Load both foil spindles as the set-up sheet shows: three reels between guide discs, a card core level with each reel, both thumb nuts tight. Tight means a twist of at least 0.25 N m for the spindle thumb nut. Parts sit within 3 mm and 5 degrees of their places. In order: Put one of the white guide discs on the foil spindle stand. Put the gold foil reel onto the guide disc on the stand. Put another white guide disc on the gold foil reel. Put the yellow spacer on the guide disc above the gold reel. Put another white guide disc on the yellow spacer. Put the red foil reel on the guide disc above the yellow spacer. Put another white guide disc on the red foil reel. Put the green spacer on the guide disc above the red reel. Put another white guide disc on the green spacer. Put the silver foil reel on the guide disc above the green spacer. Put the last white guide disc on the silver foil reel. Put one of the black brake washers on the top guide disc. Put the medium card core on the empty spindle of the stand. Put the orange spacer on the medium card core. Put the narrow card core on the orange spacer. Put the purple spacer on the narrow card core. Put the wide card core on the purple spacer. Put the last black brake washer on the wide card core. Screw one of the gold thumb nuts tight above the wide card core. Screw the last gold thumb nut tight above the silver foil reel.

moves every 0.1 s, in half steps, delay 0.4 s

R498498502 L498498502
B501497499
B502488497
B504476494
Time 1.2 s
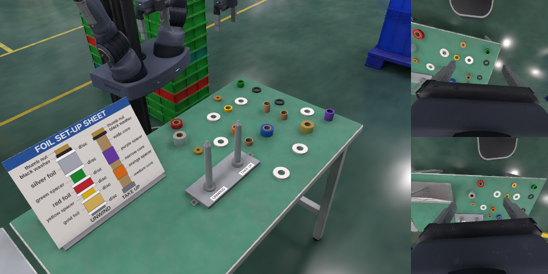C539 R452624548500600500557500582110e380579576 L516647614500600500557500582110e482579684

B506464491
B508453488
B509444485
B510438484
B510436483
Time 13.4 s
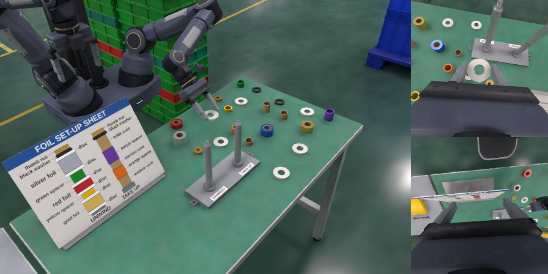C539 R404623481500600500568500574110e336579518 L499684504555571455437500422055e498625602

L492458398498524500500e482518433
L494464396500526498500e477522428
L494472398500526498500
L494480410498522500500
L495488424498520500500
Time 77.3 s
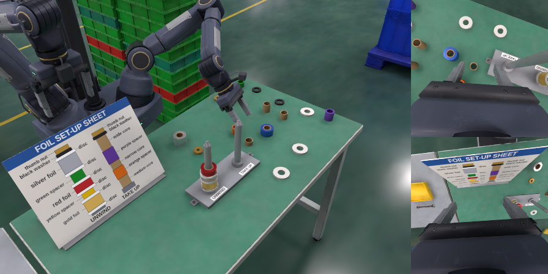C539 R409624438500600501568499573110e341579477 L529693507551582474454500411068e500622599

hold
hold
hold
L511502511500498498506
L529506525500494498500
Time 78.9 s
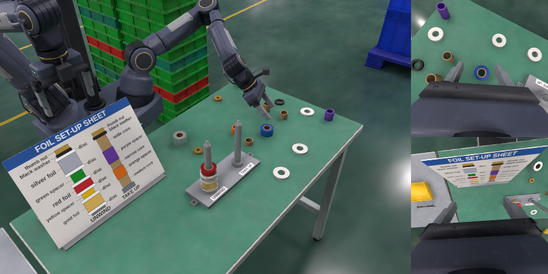C539 R409624439500600500568500573110e342579476 L558701530561577481470500405074e497628610

L583522569499484492500
L574522559499486494500e512542499
L563522550500490496500
L545520534500494496500
L526512516500496496500
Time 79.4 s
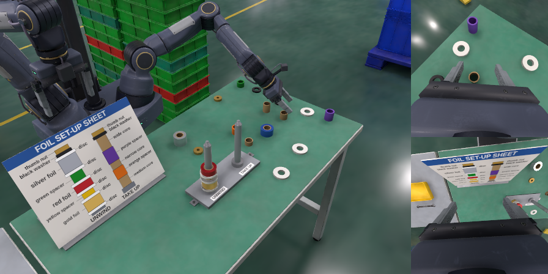C539 R409624439500600500568500573110e342579476 L581707549567573488482500402074e498636614

L510506503
L504500500
hold
hold
hold
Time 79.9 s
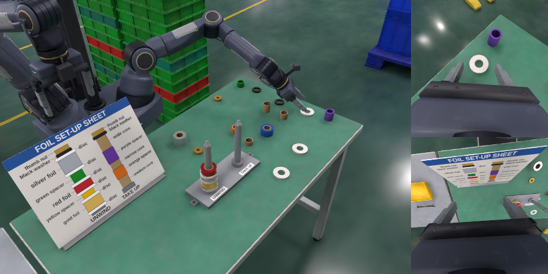C539 R409623439500600500568500573110e342579476 L596713560570571494491500400074e501644613

hold
L502506500
L510516499
L518528496
L524534496
L520530498
L512520499
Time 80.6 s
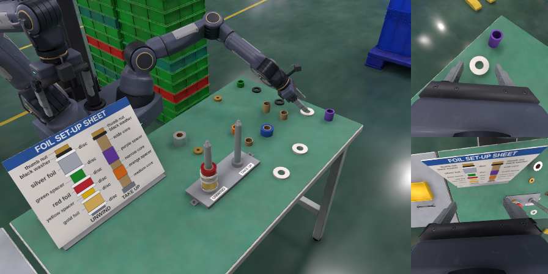C539 R409623439500600500568500573110e342579476 L597714560571570494491500400074e501645613

L504508500
hold
hold
L498496500498500500477
hold
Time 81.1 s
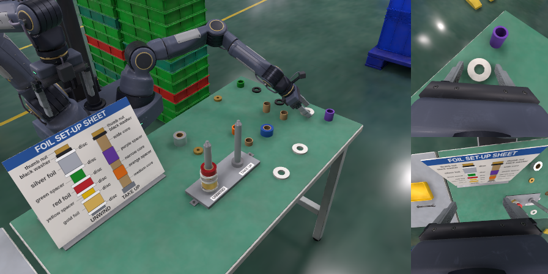C539 R409624439500600500568500573110e342579476 L603722559571571494491500400074e504652609

hold
hold
hold
hold
L496494498
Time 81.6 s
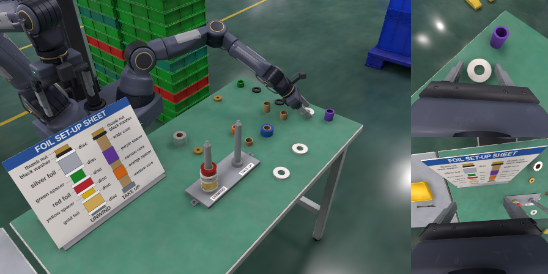C539 R409623439500600500568500573110e342579476 L603722559570571493491499400072e504652609

L491480493502502500493
L485462485500504500504
L467442465500510500500
L447430449500516500500e485454515
L434426434500520500500e483444512
L431434430500520500500e486448503
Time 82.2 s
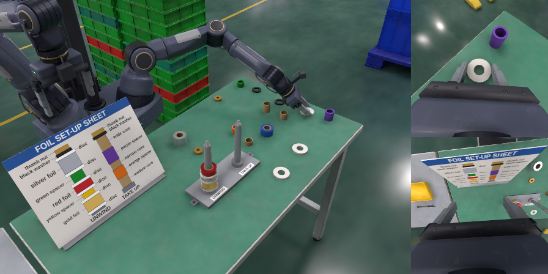C539 R409623439500600500568500573110e342579476 L602721559570571493490500400055e504651609

L428434422500522500500e486450499
L427436425500522502500e487454495
L427438425500522502500e487454493
L424438423500522500500e489456489
L425440425500520500500e491460487
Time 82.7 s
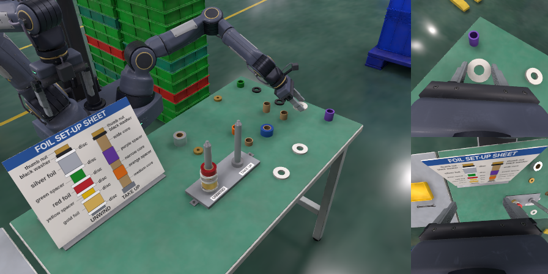C539 R409623439500600500568500573110e342579476 L589705545569570484477500403055e500638611

L427442427500520500500e490462483
L424440423500522500500e492464481
L425444425500520500500e494470478
L422444421500522500500e498470474
L422450423500522500500e499476470
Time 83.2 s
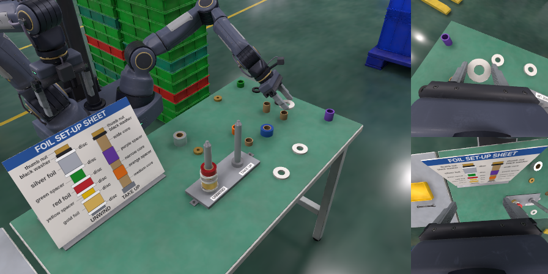C539 R409624439500600500568500573110e342579476 L570689526565571471459500409055e497626610

L422452421498522500500e501480468
L420456421498520500500e505484463
L418460419500522500500e508486457
L416466418500522500500e512490453
L416472418500522502500e513496449
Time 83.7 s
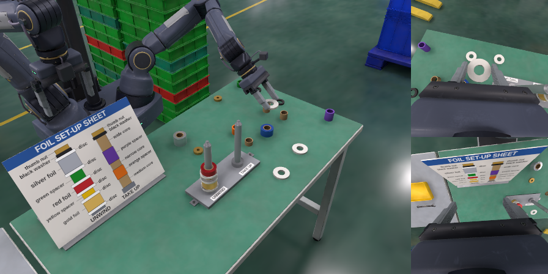C539 R409623439500600500568500573110e342579476 L551674505558571459442501419055e496618603

L416476416500524502500e515500442
L416484418500524500500e514504438
L414490418498524500500e514506434
L414496418498522500500e513510428
L416500420500522500500e513514424
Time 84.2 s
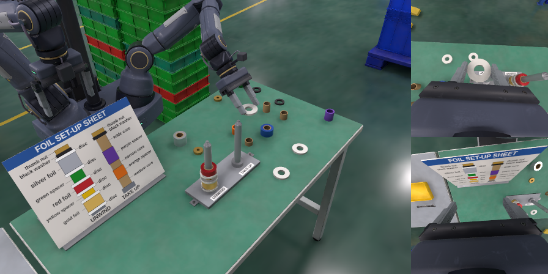C539 R409624439500600500568500573110e342579476 L529665484548571449427500431055e498614592

L423504427500522500500
L434506436500518500500
L454508456498512500500
L471508475498508500500
L485506489
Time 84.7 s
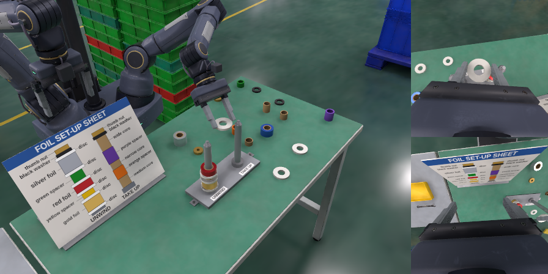C539 R409624439500600500568500573110e342579476 L507663462536571440415500448055e501616574

L494502497500502500500
L498500500
hold
hold
hold
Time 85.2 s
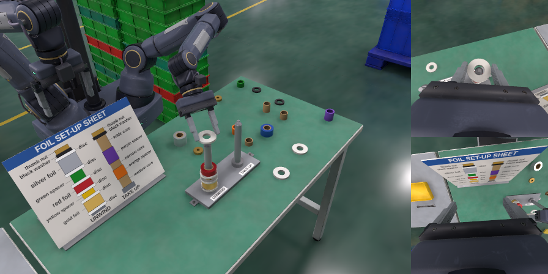C539 R409624439500600500568500573110e342579476 L496665451530571436410500457055e501618563

hold
L500498504
hold
hold
hold
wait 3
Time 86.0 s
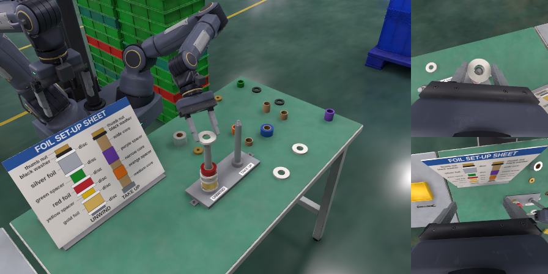C539 R409624439500600500568500573110e342579476 L496666451530571436409500458055e501618563

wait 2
L500506498
L500516496
L500524498500500498500
L498530500e510520495
L498540502
L498550502
L498562502
L498574502
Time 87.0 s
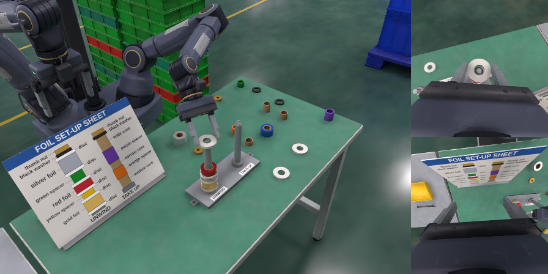C539 R409624439500600500568500573110e342579476 L496670450530571436409500458055e502620562

L498574502
L500562502e513542489
L500544502e511536493
L498528502500500500519
L498512502
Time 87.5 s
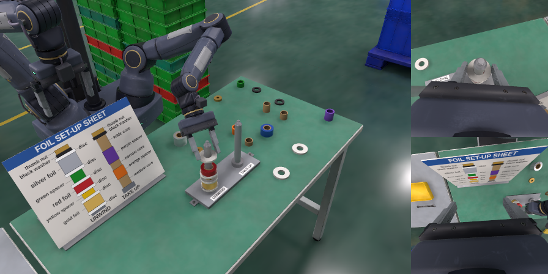C539 R409624439500600500568500573110e342579476 L496686450530571436409500458055e505627560

hold
hold
hold
hold
hold
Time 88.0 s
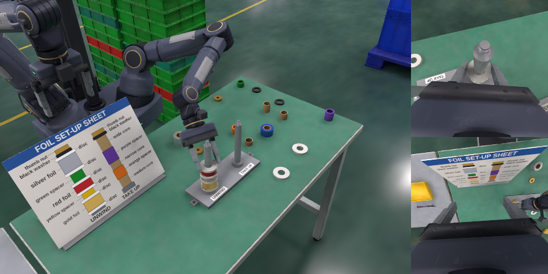C539 R409624439500600500568500573110e342579476 L496695450530571436409500458058e507634558

hold
L496492516500498500500
L494488539500496500500
L500486568500486500500
L511486595500476500478
L522488606500470500500e495474573
L531492612500466500500
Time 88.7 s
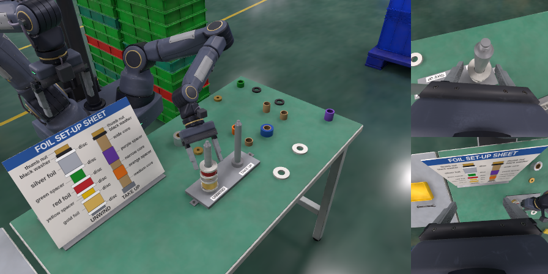C539 R409624439500600500568500573110e342579476 L496694452531571436410500457074e507633559

L537498611500464500500
L539500613500462500500
L539502611500462500500e480480568
L543504612500460500500e478484568
L545508612502460500500e476484565
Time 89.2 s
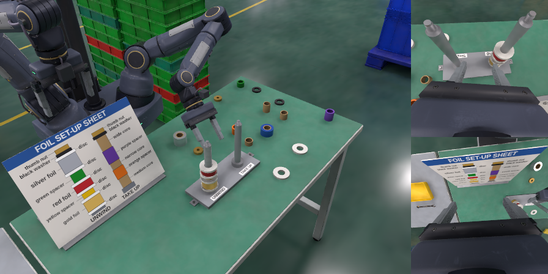C539 R409624439500600500568500573110e342579476 L501691478545570445423500437053e506626576

L545510610502460500500e474484561
L543512612500462500500e470488561
L541514611500462500500e469488559
L539514613500462500500e467490553
L537516611502462500500e469490551
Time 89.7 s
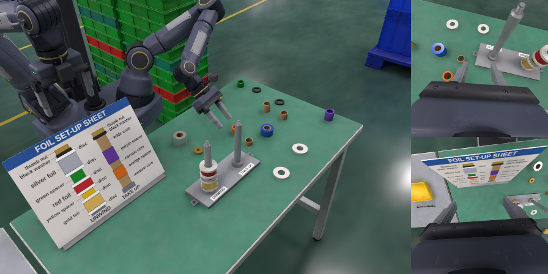C539 R409624439500600500568500573110e342579476 L512693507561571464449500414052e500620594

L532516609502464500500e466492547
L529518614500462500500
L525518616500462498500
L519518615500462500500
L515518613502464500500e464498540
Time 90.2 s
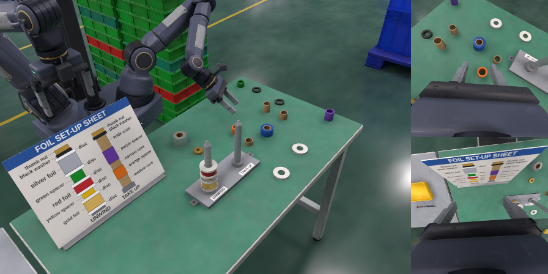C539 R409623439500600500568500573110e342579476 L523697535569571486480500402052e492617610

L511518615502464500500e464500540
L507520616500464500500
L505518618500462500500
L501520616500462500500
L499518617502464498500
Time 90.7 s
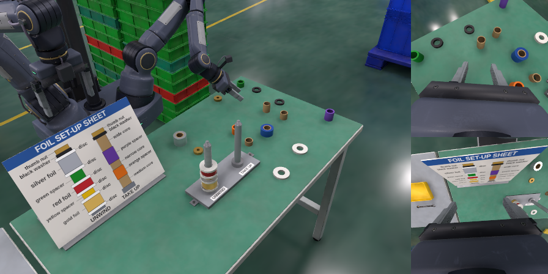C539 R409624439500600500568500573110e342579476 L529702565570571510514500401052e482615622

L497520615502464500500e467506529
L496520607500466500500e471510529
L495520591500472500500
L497518577500478500500
L499514554500484500500
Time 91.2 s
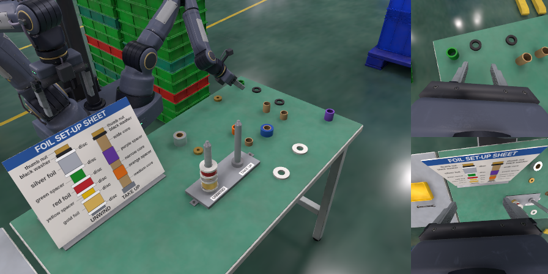C539 R409624439500600500568500573110e342579476 L531707596563571532545500411052e472614631

L501510532502490500500
L501506514
L501502506
hold
hold
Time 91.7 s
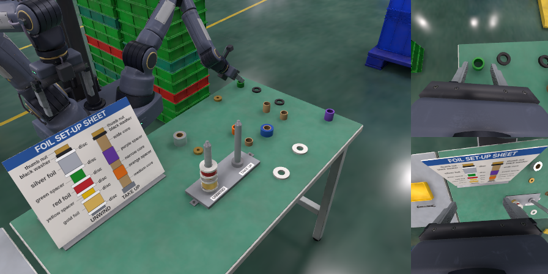C539 R409623439500600500568500573110e342579476 L531712616555571545563500422052e466616636

hold
hold
hold
L498498496
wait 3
L506518503
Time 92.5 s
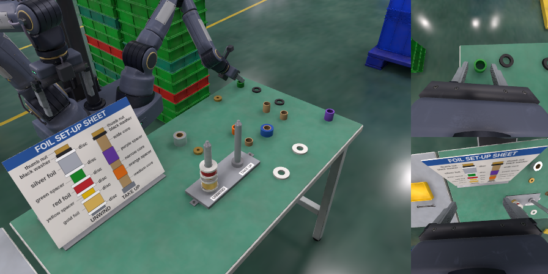C539 R409623439500600500568500573110e342579476 L531713617554571546564501423052e466617637

L515534509498498498500
L517538512
L515530513500500500500
L509516507
hold
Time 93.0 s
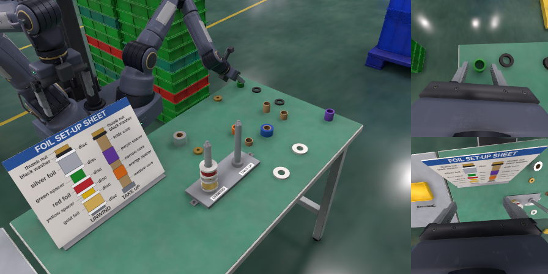C539 R409624439500600500568500573110e342579476 L532716617554571546564501423052e467619637

hold
L498498500500500500476
hold
hold
hold
hold
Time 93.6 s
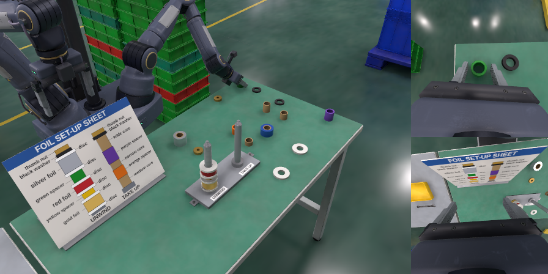C539 R409623439500600500568500573110e342579476 L535721620554571546564500423052e470626639

hold
L498496498
L497484490500502498492
L494468478500504498500e491480495
L490454453500510500500
L485446425500514500500
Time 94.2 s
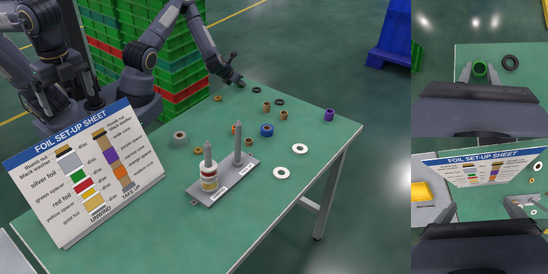C539 R409623439500600500568500573110e342579476 L535721620554571546564500423034e470626639

L483446405500518500500
L483452401500520500500
L482454397500520500500e523476464
L480458397500520500500e527484465
L480460393500520500500e533486463
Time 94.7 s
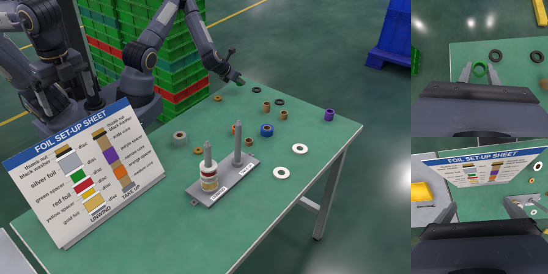C539 R409623439500600500568500573110e342579476 L533711607558570541558500418034e470619635

L480460397500520500500e534486459
L480462397500520500500e536490454
L478460396500520500500e536492452
L476460396500520500500e535494448
L476460396498520500500e535496446
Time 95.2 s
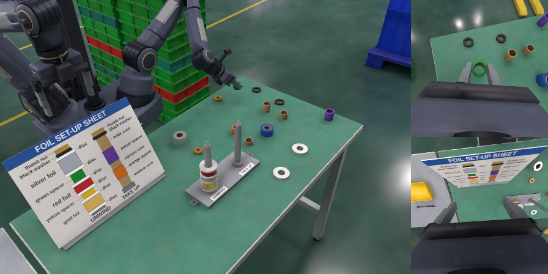C539 R409623439500600500568500573110e342579476 L528700580565570530542500409034e476613625

L476460394498520500500e539498442
L476462396500520500500e538500438
L476462396500520500500e536502434
L474462394500520500500e534504431
L472462394500520500500e531502429
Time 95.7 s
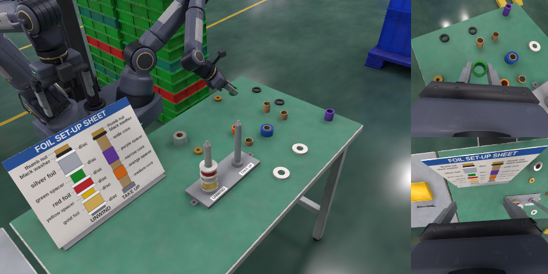C539 R409624439500600500568500573110e342579476 L522690553569571517525500403034e486611612

L472462396500522500500e525504425
L472464394500522500500e523506424
L472466396498520500500e519508424
L472468396498520500500e515508422
L472470396500520500500e511510423
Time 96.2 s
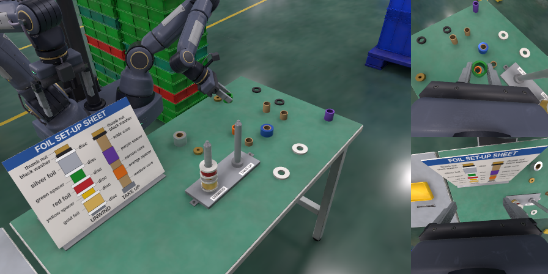C539 R409623439500600500568500573110e342579476 L515680525571571505507500400034e494611594

L472470392500522500500e506512419
L472472392498522500500e500512420
L472474394498522498500e497510422
L470476394498522498500e493512422
L470478394498522500500e491514425
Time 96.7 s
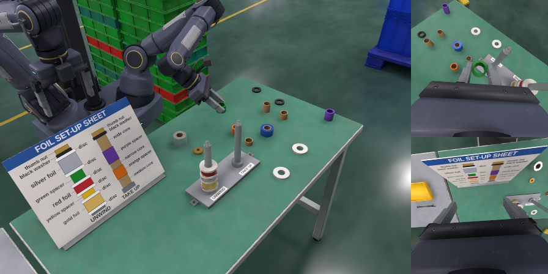C539 R409624439500600500568500573110e342579476 L508672497570571492488501401034e499613573

L470480394500522500500e487516425
L475484406500520500500
L478490420498518498500
L485496445498512498500
L489500467498508500500
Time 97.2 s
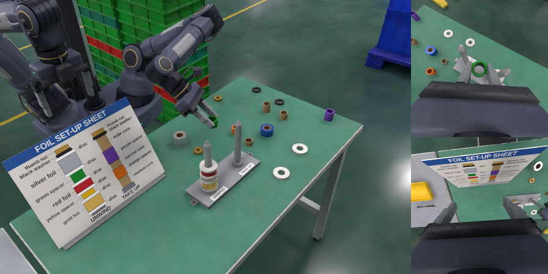C539 R409624439500600500568500573110e342579476 L501666468567571478469500405034e498616552

L495500486
L498500496500502500500
hold
hold
hold
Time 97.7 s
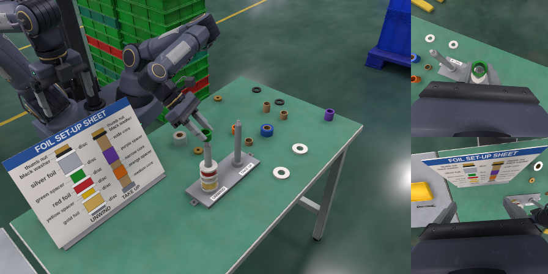C539 R409624439500600500568500573110e342579476 L496665452564571470458500409034e494619539

hold
hold
L500498504
hold
L500500504
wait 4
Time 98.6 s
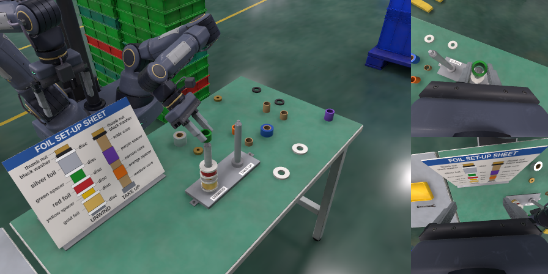C539 R409624439500600500568500573110e342579476 L496665452564571470458500409034e494619539

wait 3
L502506502
L504518500
L504528500
L502536502
L500552502e514530495
L498570502
L498580502
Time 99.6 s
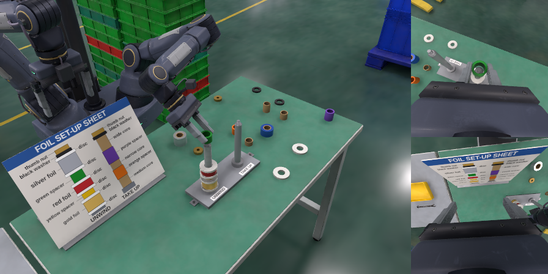C539 R409624439500600500568500573110e342579476 L497667452564571470458500409034e494620539

L498578502
L498560502498502500500
L498536502498502500518
L498514502500500500500
L500504502
